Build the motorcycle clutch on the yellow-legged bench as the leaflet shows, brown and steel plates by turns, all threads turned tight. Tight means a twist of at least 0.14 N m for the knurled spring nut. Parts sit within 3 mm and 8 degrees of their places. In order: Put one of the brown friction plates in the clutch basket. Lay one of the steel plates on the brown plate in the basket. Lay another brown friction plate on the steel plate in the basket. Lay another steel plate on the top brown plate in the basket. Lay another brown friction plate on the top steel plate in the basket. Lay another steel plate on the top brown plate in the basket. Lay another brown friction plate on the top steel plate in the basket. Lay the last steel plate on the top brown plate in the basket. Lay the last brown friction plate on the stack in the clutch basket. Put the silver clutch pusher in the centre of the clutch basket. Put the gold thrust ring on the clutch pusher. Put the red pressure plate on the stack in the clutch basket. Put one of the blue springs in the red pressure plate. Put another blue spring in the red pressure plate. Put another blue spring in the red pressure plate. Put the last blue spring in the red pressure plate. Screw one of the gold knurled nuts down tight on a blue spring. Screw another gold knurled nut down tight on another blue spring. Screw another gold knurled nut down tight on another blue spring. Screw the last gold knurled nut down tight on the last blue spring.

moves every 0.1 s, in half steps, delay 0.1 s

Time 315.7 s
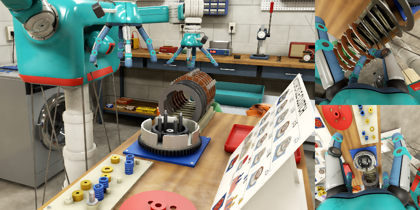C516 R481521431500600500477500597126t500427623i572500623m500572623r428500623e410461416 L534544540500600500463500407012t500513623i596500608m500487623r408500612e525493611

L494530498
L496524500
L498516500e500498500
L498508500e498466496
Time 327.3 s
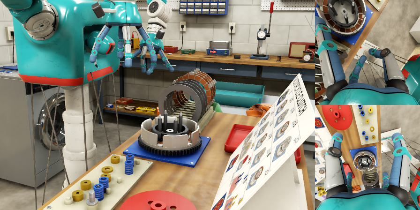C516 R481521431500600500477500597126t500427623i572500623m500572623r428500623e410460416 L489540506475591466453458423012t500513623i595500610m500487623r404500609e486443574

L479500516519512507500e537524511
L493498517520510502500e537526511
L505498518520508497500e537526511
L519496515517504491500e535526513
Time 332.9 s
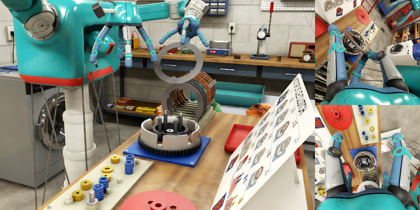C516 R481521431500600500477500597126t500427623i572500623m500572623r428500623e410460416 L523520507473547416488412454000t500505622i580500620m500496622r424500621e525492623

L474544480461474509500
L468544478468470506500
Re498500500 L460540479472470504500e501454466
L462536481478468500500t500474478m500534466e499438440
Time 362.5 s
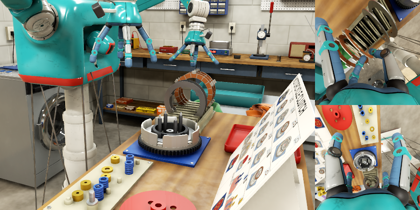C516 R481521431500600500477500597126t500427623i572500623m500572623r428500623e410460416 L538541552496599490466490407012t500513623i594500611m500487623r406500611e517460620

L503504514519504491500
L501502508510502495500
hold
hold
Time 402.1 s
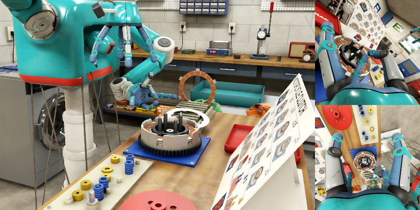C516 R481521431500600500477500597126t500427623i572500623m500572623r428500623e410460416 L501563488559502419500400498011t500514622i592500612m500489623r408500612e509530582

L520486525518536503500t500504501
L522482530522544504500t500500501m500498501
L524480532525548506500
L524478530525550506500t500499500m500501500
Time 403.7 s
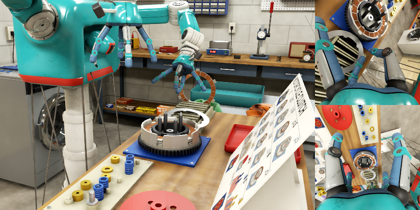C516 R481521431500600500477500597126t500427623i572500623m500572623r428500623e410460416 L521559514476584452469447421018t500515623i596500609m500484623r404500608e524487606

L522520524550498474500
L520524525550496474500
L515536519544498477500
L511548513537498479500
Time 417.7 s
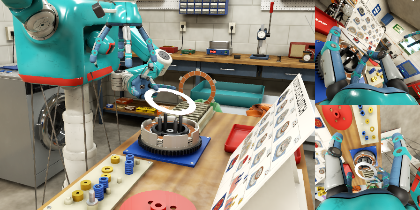C516 R481521431500600500477500597126t500427623i572500623m500572623r428500623e410459416 L501559487562500422500400500000t500507623i576500621m500497620r425500622e502547591

L498530500
L498516500
Lt500472476m500529473
L498498500
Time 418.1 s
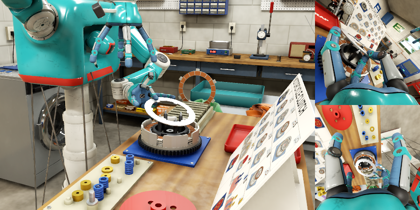C516 R481521431500600500477500597126t500427623i572500623m500572623r428500623e410459416 L500564487562500421500400500000t500507623i576500621m500497620r425500622e501549591

L498496500498500500500
hold
hold
L504502496500506498500
L506510494500510498500
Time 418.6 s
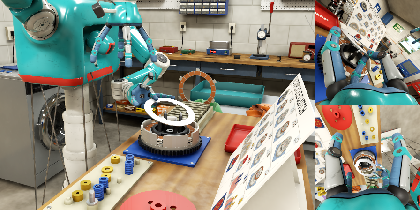C516 R481521431500600500477500597126t500427623i572500623m500572623r428500623e410459416 L501564486560500420500400500000t500507623i576500621m500497620r425500622e501548591

L506516494500510500500t500472475m500529474
L504522496e502498500
L500524498
L498524500498502498500m500528475
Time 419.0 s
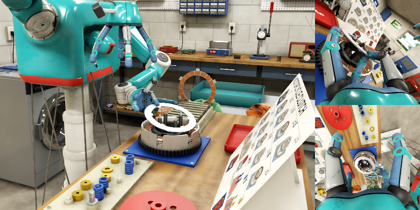C516 R481521431500600500477500597126t500427623i572500623m500572623r428500623e410459416 L502569485557500418500400500000t500506623i576500621m500497620r425500622e502548591

L496522502
L496518504500500500500
L496514502
L496512502
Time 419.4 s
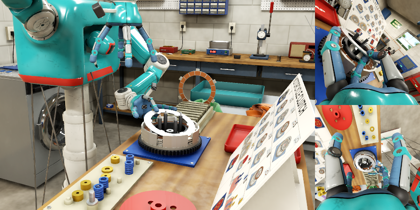C516 R481521431500600500477500597126t500427623i572500623m500572623r428500623e410459416 L501574486556500417500400500000t500506622i576500621m500497620r425500622e500550591

L496506502
L498502502
Lt500472475m500528476
hold
L500498500
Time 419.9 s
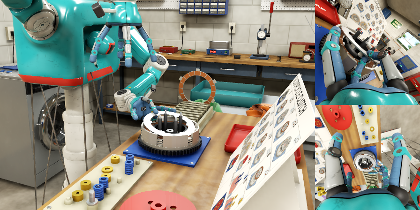C516 R481521431500600500477500597126t500427623i572500623m500572623r428500623e410459416 L501575486556500417500400500000t500506622i576500621m500497620r425500622e499551592

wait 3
Lm500527477
hold
hold
Lt500473475
Lt500473476m500525479
L500498500498500498500t500486490m500513491
L500500500496500496500t500502500m500499500
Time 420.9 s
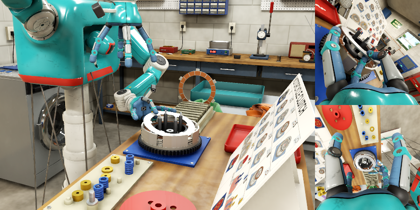C516 R481521431500600500477500597126t500427623i572500623m500572623r428500623e410459416 L501575486556500417500400500000t500506622i576500621m500497621r425500622e499551592

Lt500503500m500497500
Lt500503500m500495501
L494504506t500503499m500493501
L489510515i501500499r499500499
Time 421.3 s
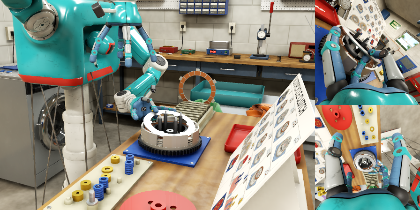C516 R481521431500600500477500597126t500427623i572500623m500572623r428500623e410459416 L501575486556498417499400502000t500511623i576500621m500497619r425500622e499551592

L484512521m500492502
L478510526t500499500m500492503
L482486523504510500500t500499500i501500500m500492503r499500500
L491446517512524499500m500497501
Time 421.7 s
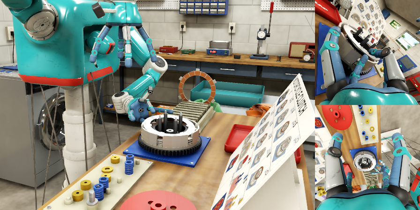C516 R481521431500600500477500597126t500427623i572500623m500572623r428500623e410459416 L497577491556498417499400501008t500512622i576500621m500490621r424500621e500552596

L503418520520536498500i510500495m500499501r490500495
L512406527526546498500t500501501i513500493r487500492e600366549
L527414544528550498500m500499501r487500492
L543432565526548498500i511500492r489500492
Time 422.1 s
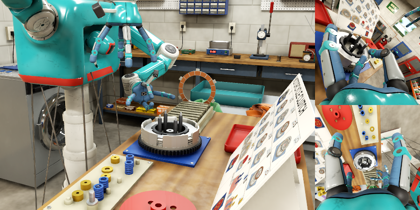C516 R481521431500600500477500597126t500427623i572500623m500572623r428500623e410459416 L499558497525515404495401484011t500513623i588500615m500488622r413500615e520526607

L554448580526546498500r492500494
L560454584524546498500i506500495r494500495
L562456584524546498500
L564460583526544498500
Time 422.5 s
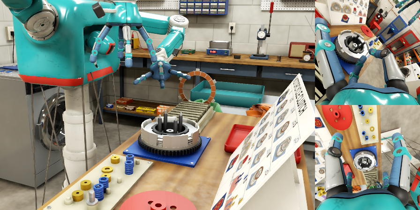C516 R481521431500600500477500597126t500427623i572500623m500572623r428500623e410459416 L509549513496530405487405471012t500513623i595500610m500488623r405500610e524502631

L562460584526544498500
L562460584526546496500
L560466584530540496500
L558470584540530493500e494436504
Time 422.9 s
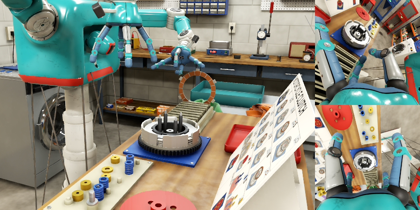C516 R481521431500600500477500597126t500427623i572500623m500572623r428500623e410459416 L523540532468548418473413460012t500513623i596500609m500488623r404500608e521495643

L550480578547518486500e493418492
L541490569551504482500e491416487
L532500558552494478500
L530504552552490476500
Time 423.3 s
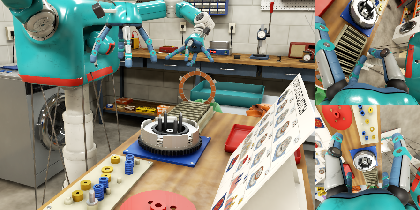C516 R481521431500600500477500597126t500427623i572500623m500572623r428500623e410459416 L533538549467575443461434435012t500513623i596500609m500488623r404500608e519477641

L526508548550488476500
L526508546550488476500
L526508546548488476500
L523508544546488476500
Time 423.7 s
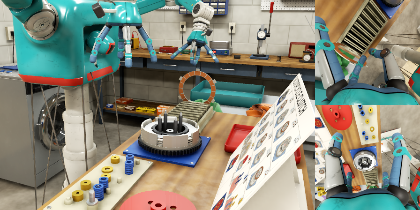C516 R481521431500600500477500597126t500427623i572500623m500572623r428500623e410459416 L541541562489597479460476411012t500513623i596500609m500488623r404500608e517465634

L519506535539490481500
L512502523525494488500e494476468
L507500514514498493500
hold
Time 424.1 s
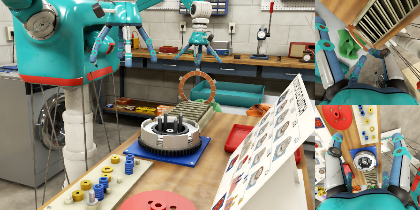C516 R481521431500600500477500597126t500427623i572500623m500572623r428500623e410459416 L544542568499600498464498407012t500513623i596500609m500488623r404500608e515460628

L498498502502500498500
L498498500
hold
hold
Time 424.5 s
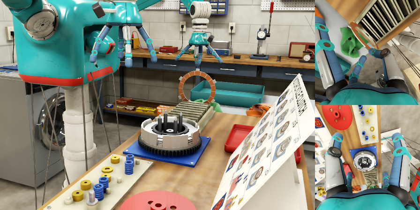C516 R481521431500600500477500597126t500427623i572500623m500572623r428500623e410459416 L544542568500600500464500407012t500513623i596500609m500488623r404500608e515459627

Rt500501500i499500500m500499500r501500500 L498500500
Rt500509500i491500500m500491500r509500500 L498510500
Rt500512500i488500500m500488500r512500500 L498522500
Rt500511500i489500500m500489500r511500500 L498528500
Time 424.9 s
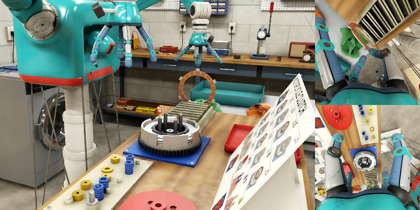C516 R481521431500600500477500597121t500433624i567500624m500567624r433500624e410459416 L544544568500600500464500407012t500513623i596500609m500488623r404500608e516461627

Rt500508499i490500499m500490499r510500499 L498528500
Rt500506500i489500500m500489500r511500500 L498524500
Rt500505500i489500500m500489500r511500500 L498518500t500495500m500503501
Rt500505500i488500500m500488500r512500500 Lm500504501
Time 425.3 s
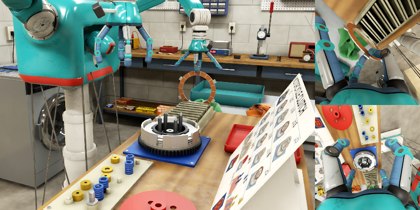C516 R481521431500600500477500597096t500444623i553500623m500553623r447500623e410459416 L544550568500600500464500407012t500513623i596500609m500488623r404500608e518463626

Rt500507500i489500500m500489500r511500500 L498500502t500494500m500505500
Rt500508500i489500500m500489500r511500500 Lt500494499m500506499
Rt500509500i488500500m500488500r512500500 Lm500506499
Rt500508500i488500500m500488500r512500500 Lt500495497m500508496
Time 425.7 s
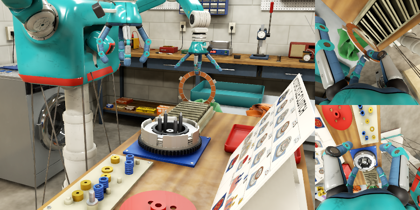C516 R481521431500600500477500597075t500452623i541500623m500541623r459500623e410459416 L544551568500600500464500407001t500506624i596500609m500492624r404500608e518464626

Rt500509500i487500500m500487500r513500500 L500498502t500485489i496500503m500523483r504500503
Rt500512500i487500500m500487500r513500500 Lt500476480i495500504m500534468r505500504
Rt500512500i487500500m500487500r513500500 Lt500474477i495500504m500535464r505500504
Rt500512500i494500500m500494500r506500500 Lt500474478i495500504m500535465r505500504
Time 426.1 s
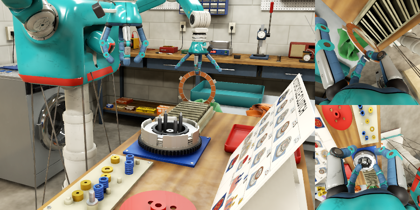C516 R481521431500600500477500597049t500464623i526500624m500526624r474500624e410459416 L545551568500600500464500407000t500504622i592500611m500494622r407500611e518464626

Rt500513499i494500499m500494499r506500499 L498492500t500475479i495500504r505500504
Rt500506500 L498472500i494500504r506500504
Rt500507497i485500494m500485494r515500494 L498448500i494500504r506500504
Rt500503500i499500500m500499500r501500500 L498422500i494500504r506500504
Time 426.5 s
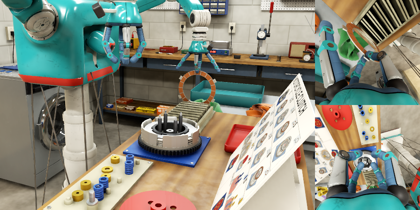C516 R481521431500600500477500597029t500477623i519500623m500519623r481500623e410459416 L545547568500600500464500407000t500504622i586500616m500494622r413500616e517461627

Rt500506498i493500497m500493497r507500497 L500400502i494500503r506500503e477460512
Rt500514494i484500491m500484491r516500491 L500390502i494500503r506500503e473456510
Rt500499501i502500501m500502501r498500501 L498390498498498502500r506500503e475460508
Rt500504499i495500498m500495498r505500498 L495392490490496505500i495500502r505500502
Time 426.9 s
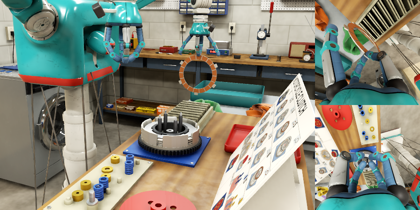C516 R481521431500600500477500597007t500487619i507500618m500507618r493500618e410459416 L545526568500600499464500407000t500504622i579500620m500494622r420500620e511452630

Rt500494504i512500505m500511505r488500505 L493402481480496505500
L488432469467492511500
L481466459455490515500
L480492453449488516500
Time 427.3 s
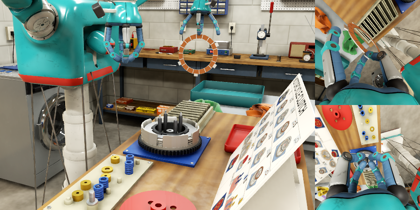C516 R481521431500600500477500597020t500482623i516500622m500516622r484500622e410459416 L542509562494598480469479407000t500504622i576500621m500494622r425500621e509452636

L478506451449488516500e507534540
L476514450449490516500e509538537
L474518448449490516500
L472522446447488516500
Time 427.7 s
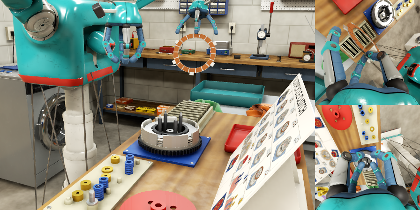C516 R481521431500600500477500597024t500481623i519500623m500519623r481500623e410459416 L538511550487582444481443420000t500504622i575500621m500494622r425500621e511460644

L472528444447488516500
L465534436449484514500
L457540431451480510500
L450546428454476505500
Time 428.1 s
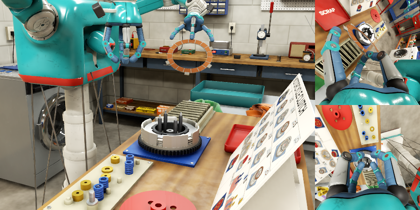C516 R481521431500600500477500597024t500481623i519500623m500519623r481500623e410459416 L531517536487553416496415447000t500504622i575500621m500494622r425500621e516475647

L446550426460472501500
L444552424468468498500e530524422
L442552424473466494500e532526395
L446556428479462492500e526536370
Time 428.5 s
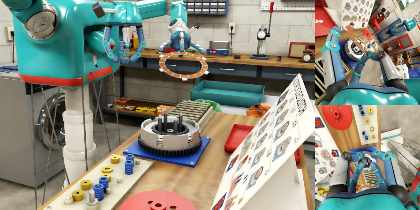C516 R481521431500600500477500597024t500481623i519500623m500519623r481500623e410459416 L521529519507529404505404472000t500504622i575500622m500494622r425500621e523482631

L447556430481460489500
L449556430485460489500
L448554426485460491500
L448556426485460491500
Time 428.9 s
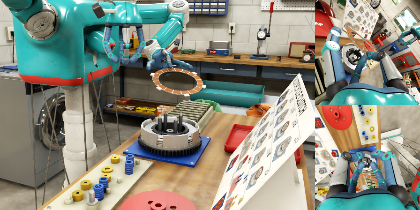C516 R481521431500600500477500597024t500481623i519500623m500519623r481500623e410459416 L510542503536516408504401485000t500505622i575500622m500495622r425500621e523500600

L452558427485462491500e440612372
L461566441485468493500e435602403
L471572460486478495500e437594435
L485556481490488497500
